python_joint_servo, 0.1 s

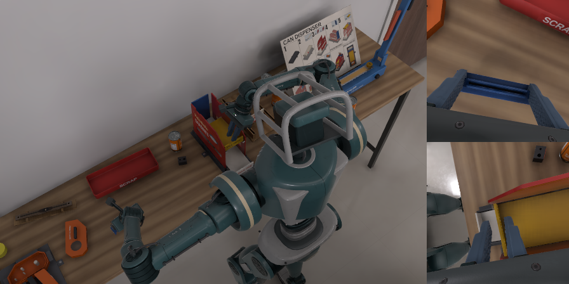R joints 80 35 -84 113 -88 70 -12, 378 -12 199, -7 42 -91, 100 0 -8, 20. L joints 60 97 -96 113 -128 31 46, 379 491 73, 51 7 -86, 13 -99 0, 88. Torso joints 460. Base. Camera -443 569 1582, 50 -30 -82, -56 -83 -4
right.servo_j([1.405, 0.605, -1.472, 1.981, -1.530, 1.224, -0.210])
right.gripper.move(0.020)
left.servo_j([1.048, 1.691, -1.669, 1.966, -2.241, 0.538, 0.810])
left.gripper.move(0.088)
torso.move(0.460)
base.move(0.000, 0.000, 0.000)

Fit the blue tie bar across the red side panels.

right.servo_j([1.445, 0.727, -1.388, 1.982, -1.405, 1.278, -0.325])
left.servo_j([1.092, 1.653, -1.592, 2.110, -2.278, 0.734, 0.912])
left.gripper.move(0.078)
